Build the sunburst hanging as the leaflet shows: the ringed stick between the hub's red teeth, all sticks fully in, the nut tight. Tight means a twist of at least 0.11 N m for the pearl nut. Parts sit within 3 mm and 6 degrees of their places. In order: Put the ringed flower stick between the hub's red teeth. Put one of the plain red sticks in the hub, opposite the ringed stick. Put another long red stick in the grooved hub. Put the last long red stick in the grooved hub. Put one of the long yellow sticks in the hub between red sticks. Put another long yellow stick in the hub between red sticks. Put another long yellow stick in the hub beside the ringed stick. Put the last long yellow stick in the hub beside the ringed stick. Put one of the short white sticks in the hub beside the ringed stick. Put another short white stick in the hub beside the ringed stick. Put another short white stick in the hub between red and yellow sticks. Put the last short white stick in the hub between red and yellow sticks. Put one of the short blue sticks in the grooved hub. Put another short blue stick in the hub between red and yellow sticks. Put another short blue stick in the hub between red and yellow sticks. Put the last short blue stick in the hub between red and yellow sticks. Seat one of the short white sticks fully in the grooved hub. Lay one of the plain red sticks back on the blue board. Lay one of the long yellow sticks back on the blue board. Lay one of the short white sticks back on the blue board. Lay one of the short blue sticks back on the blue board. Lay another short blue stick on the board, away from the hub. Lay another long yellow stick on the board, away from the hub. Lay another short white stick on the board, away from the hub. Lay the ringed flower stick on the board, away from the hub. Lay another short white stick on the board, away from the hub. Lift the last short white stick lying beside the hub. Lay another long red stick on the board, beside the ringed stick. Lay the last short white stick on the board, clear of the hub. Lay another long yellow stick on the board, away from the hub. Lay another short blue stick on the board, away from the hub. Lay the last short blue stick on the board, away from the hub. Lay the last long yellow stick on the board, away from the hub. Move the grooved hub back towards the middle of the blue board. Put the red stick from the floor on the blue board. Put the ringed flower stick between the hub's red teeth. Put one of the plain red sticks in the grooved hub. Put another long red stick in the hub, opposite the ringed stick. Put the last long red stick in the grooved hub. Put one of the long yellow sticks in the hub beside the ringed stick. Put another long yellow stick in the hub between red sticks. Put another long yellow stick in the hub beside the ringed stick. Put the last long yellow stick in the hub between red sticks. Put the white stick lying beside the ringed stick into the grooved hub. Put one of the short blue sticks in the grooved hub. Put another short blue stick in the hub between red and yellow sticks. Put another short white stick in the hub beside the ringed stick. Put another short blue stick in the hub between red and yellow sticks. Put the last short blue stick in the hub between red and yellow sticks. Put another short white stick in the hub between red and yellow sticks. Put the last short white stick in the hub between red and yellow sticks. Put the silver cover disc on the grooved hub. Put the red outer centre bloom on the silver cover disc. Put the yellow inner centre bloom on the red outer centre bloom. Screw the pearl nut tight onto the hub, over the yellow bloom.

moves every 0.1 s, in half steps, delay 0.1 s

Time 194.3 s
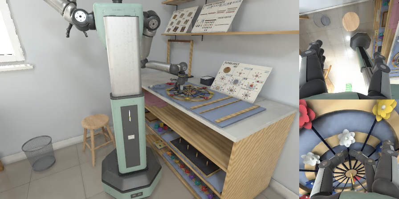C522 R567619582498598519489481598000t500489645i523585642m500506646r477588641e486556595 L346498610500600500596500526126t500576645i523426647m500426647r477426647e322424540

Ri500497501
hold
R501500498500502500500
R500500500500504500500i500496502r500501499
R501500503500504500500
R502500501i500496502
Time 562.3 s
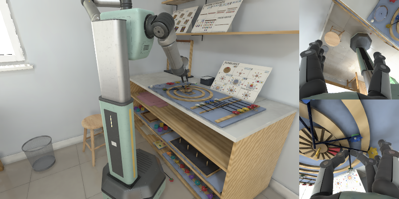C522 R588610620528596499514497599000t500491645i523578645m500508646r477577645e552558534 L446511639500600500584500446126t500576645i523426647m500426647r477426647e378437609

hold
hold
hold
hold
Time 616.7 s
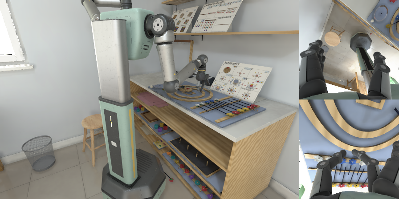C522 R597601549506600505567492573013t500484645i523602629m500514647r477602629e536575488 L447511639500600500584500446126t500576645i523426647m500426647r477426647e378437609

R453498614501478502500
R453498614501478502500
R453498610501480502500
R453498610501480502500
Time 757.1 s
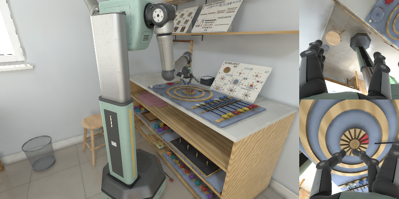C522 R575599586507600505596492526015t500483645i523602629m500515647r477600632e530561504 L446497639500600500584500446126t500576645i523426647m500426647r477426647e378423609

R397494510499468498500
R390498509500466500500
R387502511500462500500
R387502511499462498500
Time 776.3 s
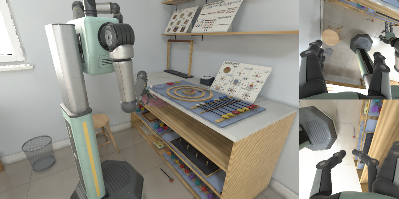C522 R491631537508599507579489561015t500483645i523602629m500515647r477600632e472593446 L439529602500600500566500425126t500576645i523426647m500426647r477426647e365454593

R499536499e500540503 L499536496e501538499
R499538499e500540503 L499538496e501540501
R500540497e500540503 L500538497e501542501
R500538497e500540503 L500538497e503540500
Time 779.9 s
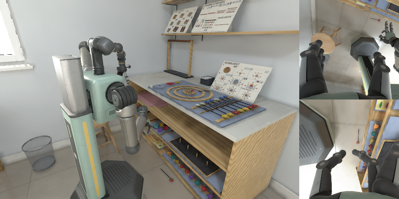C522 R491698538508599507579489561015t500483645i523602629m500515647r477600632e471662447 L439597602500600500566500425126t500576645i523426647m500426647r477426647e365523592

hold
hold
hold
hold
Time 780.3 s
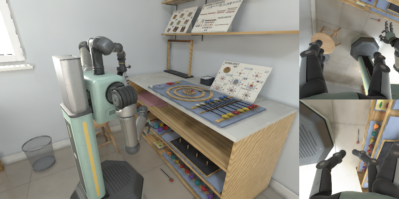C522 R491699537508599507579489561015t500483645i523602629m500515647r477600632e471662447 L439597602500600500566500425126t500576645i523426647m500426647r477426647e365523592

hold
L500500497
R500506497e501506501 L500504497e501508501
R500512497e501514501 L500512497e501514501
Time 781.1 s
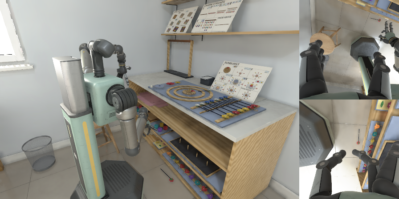C522 R491705537508599507579489561015t500483645i523602629m500515647r477600632e471669447 L439604601500600500566500425126t500576645i523426647m500426647r477426647e365529593

R501546499e500540500 L499546499e500544503
R501548499e501540499 L499550499e501546504
R499546499e500540500 L500546497e501544504
R499540499e500540500 L500540497e501542501
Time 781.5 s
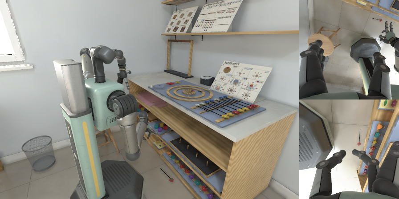C522 R491716537508599507579489561015t500483645i523602629m500515647r477600632e472678446 L439614602500600500566500425126t500576645i523426647m500426647r477426647e365539593

R499538499e500540503 L500536497e501540499
R500538500e501542501 L500536497e501540499
R501540499e500542503 L500538497e501542501
R501540499e499542501 L500540497e501542501
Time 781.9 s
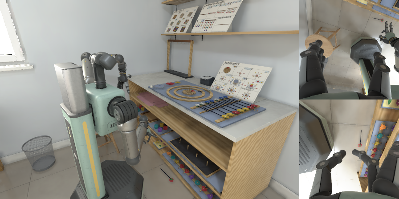C522 R491724538508599507579489561015t500483645i523602629m500515647r477600632e472687447 L439622601500600500566500425126t500576645i523426647m500426647r477426647e365548593

R499542499e500542500 L499542499e501542501
R499540499e500542500 L499540499e500540500
R500540497e500540500 L500540497e501542501
R500540500e499540501 L500538497e501540501
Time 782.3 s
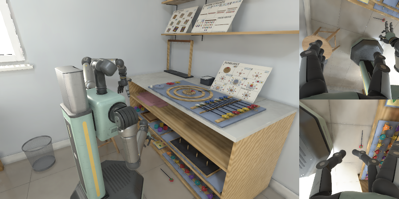C522 R491733537508599507579489561015t500483645i523602629m500515647r477600632e472696446 L439631602500600500566500425126t500576645i523426647m500426647r477426647e365558593

R500538500e500540503 L500536497e501538501
R500536500e501540501 L500536497e501540499
R500540497e500542500 L500540497e501542501
R500540497e500542500 L499540499e501542501
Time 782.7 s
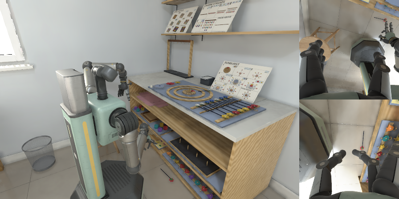C522 R491743537508599507579489561015t500483645i523602629m500515647r477600632e472705446 L439641601500600500566500425126t500576645i523426647m500426647r477426647e365566593

R500538500e500542503 L499538499e501540499
R500538500e500542503 L501538499e501540499
R499544499e500542500 L501542499e501544501
R500540497e500542500 L500540497e501542501
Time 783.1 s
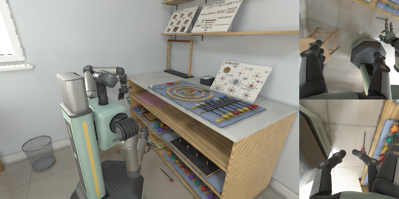C522 R491751537508599507579489561015t500483645i523602629m500515647r477600632e472714446 L439649602500600500566500425126t500576645i523426647m500426647r477426647e366576593

R500540500e499542501 L500538497e500542500
R500540500e500542503 L500538497e500542500
R500542500e500542500 L499542499e501542501
R501540499e500540500 L499542499e501542501
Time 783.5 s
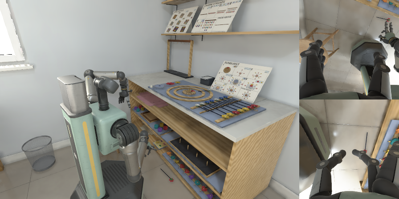C522 R491760537508599507579489561015t500483645i523602629m500515647r477600632e472723447 L439659601500600500566500425126t500576645i523426647m500426647r477426647e365585593

R501538499e500540500 L500538497e500540500
R499538499e500540500 L500538497e500540500
R499538499e500540500 L499536499e500540500
R500540500e500540500 L500538500e501542501
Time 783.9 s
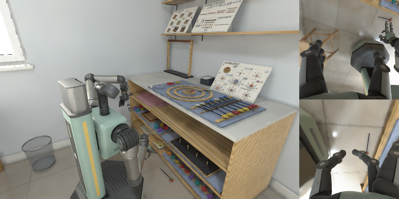C522 R491769537508599507579489561015t500483645i523602629m500515647r477600632e472732446 L439668601500600500566500425126t500576645i523426647m500426647r477426647e365594593

R500540500e501540501 L501538499e501540501
R500538500e499540501 L500540497e500540500
R500536500e499540501 L500536497e501538499
R500528500e500540503 L499528499e502536496
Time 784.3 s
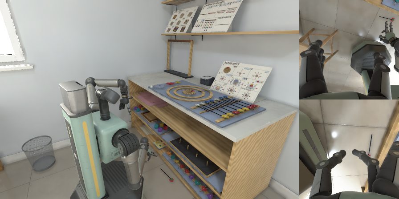C522 R491779537508599507579489561015t500483645i523602629m500515647r477600632e471741447 L439677601500600500566500425126t500576645i523426647m500426647r477426647e365602593

R500522500e500534503 L499520499e502530496
R499514499e499520501 L500512497e501518499
Re500508500 L501504499
hold
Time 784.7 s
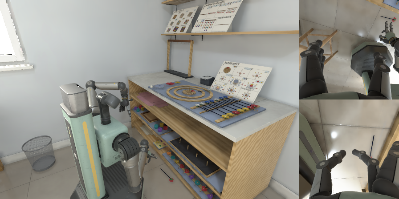C522 R491782537508599507579489561015t500483645i523602629m500515647r477600632e471746447 L439681601500600500566500425126t500576645i523426647m500426647r477426647e366607592

hold
hold
hold
hold
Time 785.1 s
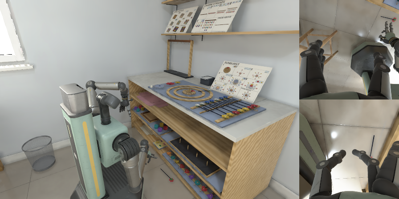C522 R491782537508599507579489561015t500483645i523602629m500515647r477600632e472746447 L439681602500600500566500425126t500576645i523426647m500426647r477426647e366607592

hold
hold
hold
hold
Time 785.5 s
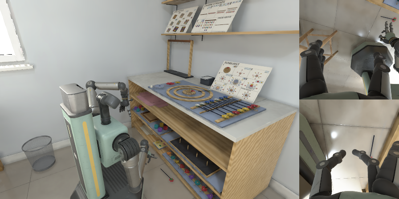C522 R491782537508599507579489561015t500483645i523602629m500515647r477600632e472746447 L439681602500600500566500425126t500576645i523426647m500426647r477426647e366607593

hold
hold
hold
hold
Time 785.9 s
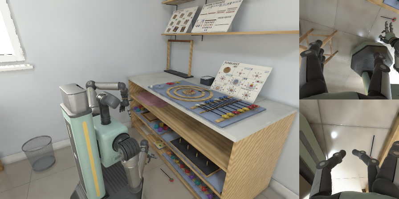C522 R491782537508599507579489561015t500483645i523602629m500515647r477600632e472746447 L439681602500600500566500425126t500576645i523426647m500426647r477426647e366607593

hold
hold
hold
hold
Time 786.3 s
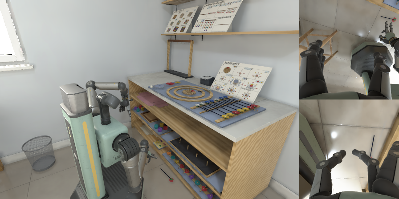C522 R491782537508599507579489561015t500483645i523602629m500515647r477600632e472746447 L439681602500600500566500425126t500576645i523426647m500426647r477426647e366607593

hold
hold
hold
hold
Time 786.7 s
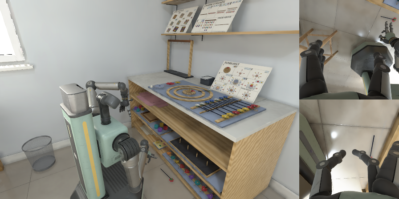C522 R491782537508599507579489561015t500483645i523602629m500515647r477600632e472746447 L439681602500600500566500425126t500576645i523426647m500426647r477426647e366607593

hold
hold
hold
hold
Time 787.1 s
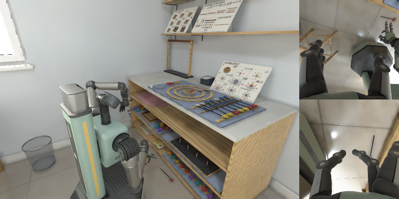C522 R491782537508599507579489561015t500483645i523602629m500515647r477600632e472746447 L439681602500600500566500425126t500576645i523426647m500426647r477426647e366607593

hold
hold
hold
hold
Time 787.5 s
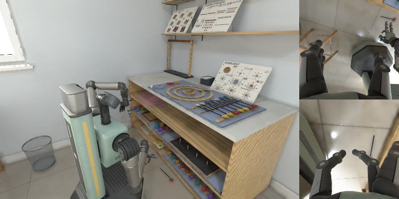C522 R491782537508599507579489561015t500483645i523602629m500515647r477600632e472746447 L439681602500600500566500425126t500576645i523426647m500426647r477426647e366607593

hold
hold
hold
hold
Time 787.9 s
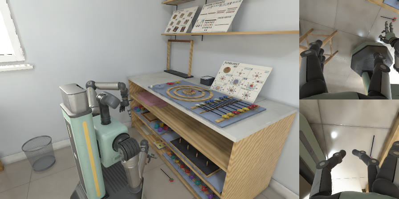C522 R491782537508599507579489561015t500483645i523602629m500515647r477600632e472746447 L439681602500600500566500425126t500576645i523426647m500426647r477426647e366607593

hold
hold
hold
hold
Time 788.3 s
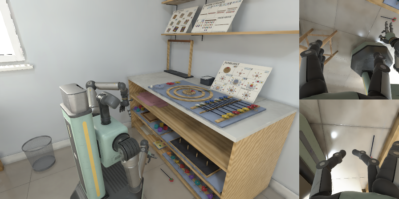C522 R491782537508599507579489561015t500483645i523602629m500515647r477600632e472746447 L439681602500600500566500425126t500576645i523426647m500426647r477426647e366607593

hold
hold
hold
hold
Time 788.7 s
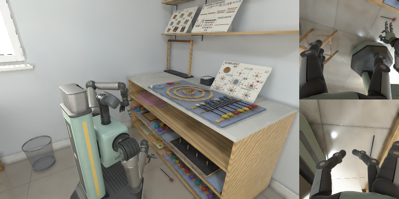C522 R491782537508599507579489561015t500483645i523602629m500515647r477600632e472746447 L439681602500600500566500425126t500576645i523426647m500426647r477426647e366607593

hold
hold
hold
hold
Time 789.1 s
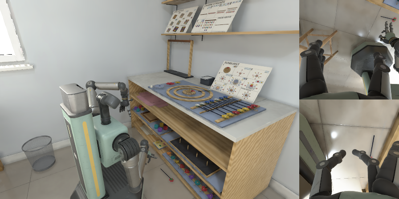C522 R491782537508599507579489561015t500483645i523602629m500515647r477600632e472746447 L439681602500600500566500425126t500576645i523426647m500426647r477426647e366607593

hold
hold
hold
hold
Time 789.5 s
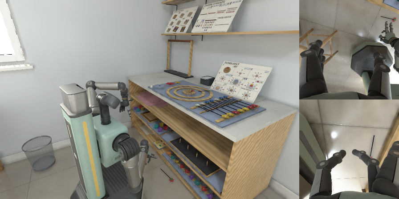C522 R491782537508599507579489561015t500483645i523602629m500515647r477600632e472746447 L439681602500600500566500425126t500576645i523426647m500426647r477426647e366607593

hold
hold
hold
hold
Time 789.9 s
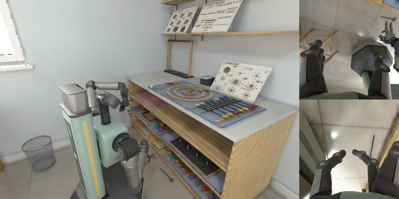C522 R491782537508599507579489561015t500483645i523602629m500515647r477600632e472746447 L439681602500600500566500425126t500576645i523426647m500426647r477426647e366607593

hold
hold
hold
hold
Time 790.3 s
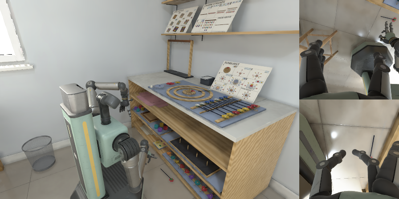C522 R491782537508599507579489561015t500483645i523602629m500515647r477600632e472746447 L439681602500600500566500425126t500576645i523426647m500426647r477426647e366607593

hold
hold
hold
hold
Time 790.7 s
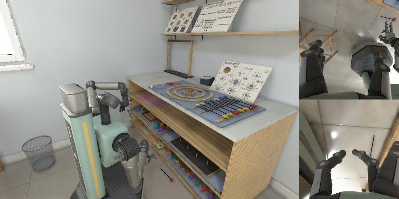C522 R491782537508599507579489561015t500483645i523602629m500515647r477600632e472746447 L439681602500600500566500425126t500576645i523426647m500426647r477426647e366607593

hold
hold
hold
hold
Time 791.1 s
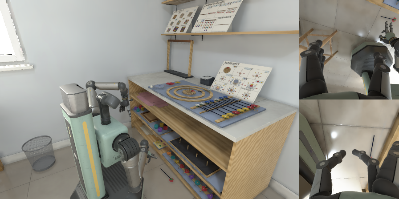C522 R491782537508599507579489561015t500483645i523602629m500515647r477600632e472746447 L439681602500600500566500425126t500576645i523426647m500426647r477426647e366607593

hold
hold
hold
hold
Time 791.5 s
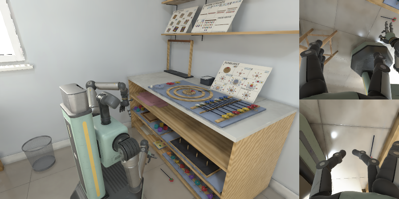C522 R491782537508599507579489561015t500483645i523602629m500515647r477600632e472746447 L439681602500600500566500425126t500576645i523426647m500426647r477426647e366607593

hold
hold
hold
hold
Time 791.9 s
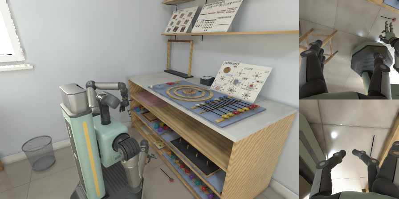C522 R491782537508599507579489561015t500483645i523602629m500515647r477600632e472746447 L439681602500600500566500425126t500576645i523426647m500426647r477426647e366607593

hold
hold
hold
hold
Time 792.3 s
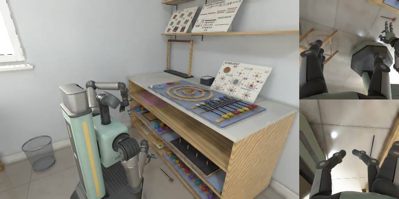C522 R491782537508599507579489561015t500483645i523602629m500515647r477600632e472746447 L439681602500600500566500425126t500576645i523426647m500426647r477426647e366607593

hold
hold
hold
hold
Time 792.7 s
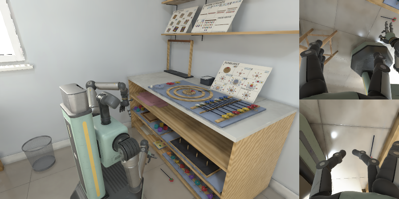C522 R491782537508599507579489561015t500483645i523602629m500515647r477600632e472746447 L439681602500600500566500425126t500576645i523426647m500426647r477426647e366607593

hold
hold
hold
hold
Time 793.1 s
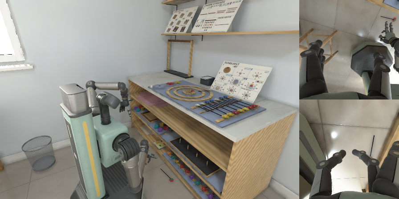C522 R491782537508599507579489561015t500483645i523602629m500515647r477600632e472746447 L439681602500600500566500425126t500576645i523426647m500426647r477426647e366607593

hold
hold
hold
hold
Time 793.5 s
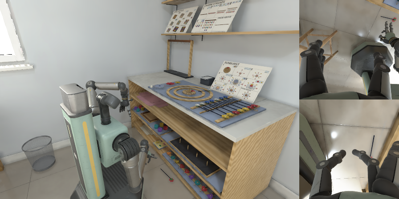C522 R491782537508599507579489561015t500483645i523602629m500515647r477600632e472746447 L439681602500600500566500425126t500576645i523426647m500426647r477426647e366607593

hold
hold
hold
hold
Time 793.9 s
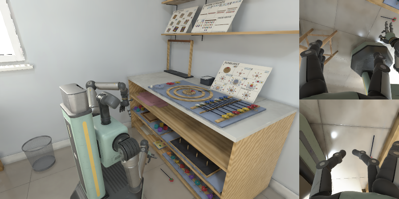C522 R491782537508599507579489561015t500483645i523602629m500515647r477600632e472746447 L439681602500600500566500425126t500576645i523426647m500426647r477426647e366607593

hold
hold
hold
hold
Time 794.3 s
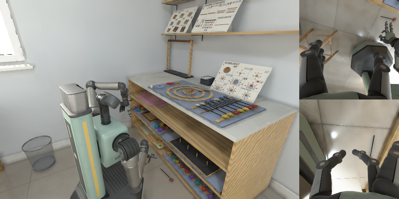C522 R491782537508599507579489561015t500483645i523602629m500515647r477600632e472746447 L439681602500600500566500425126t500576645i523426647m500426647r477426647e366607593

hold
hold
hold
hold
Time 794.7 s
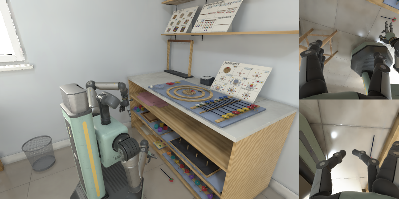C522 R491782537508599507579489561015t500483645i523602629m500515647r477600632e472746447 L439681602500600500566500425126t500576645i523426647m500426647r477426647e366607593

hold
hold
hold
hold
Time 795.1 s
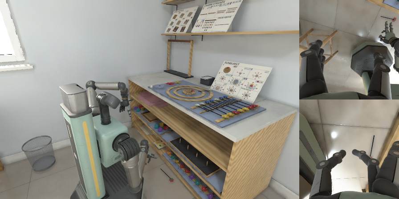C522 R491782537508599507579489561015t500483645i523602629m500515647r477600632e472746447 L439681602500600500566500425126t500576645i523426647m500426647r477426647e366607593

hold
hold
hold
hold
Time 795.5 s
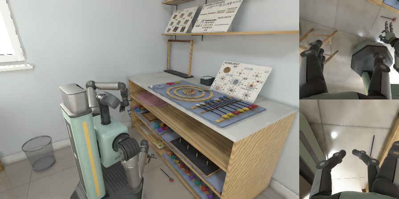C522 R491782537508599507579489561015t500483645i523602629m500515647r477600632e472746447 L439681602500600500566500425126t500576645i523426647m500426647r477426647e366607593

R500504500499492499500t500503500m500496500r500503498
R501510501497482497500t500505500m500495500
R506518506496464496500m500494500
R512526510494448494500t500505500m500494500
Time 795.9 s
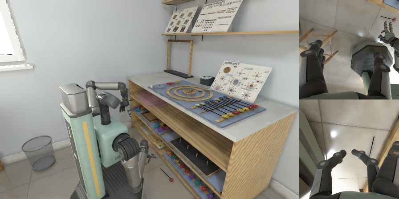C522 R491784538509599506572489569009t500485645i523602629m500512647r477602630e472746448 L439681602500600500566500425126t500576645i523426647m500426647r477426647e366607593

R522534518495436491500t500505500m500494500
R533540523496430490500t500505500m500494500
R542544529497426489500t500505500
R547546532499426487500t500503500m500498499
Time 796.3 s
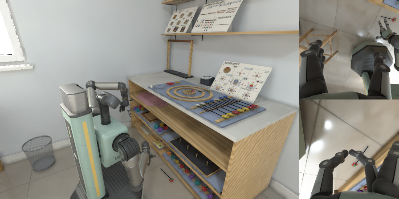C522 R497792542513599507530490595000t500490645i523602629m500506647r477602629e477745451 L439681602500600500566500425126t500576645i523426647m500426647r477426647e366607593

R551546534502426487500t500504499m500493497r500498501
R550546532503428489500i500497502r500495505
R552546531505430487500i500496504r500494505
R553546532506436489500i500496504r500495504
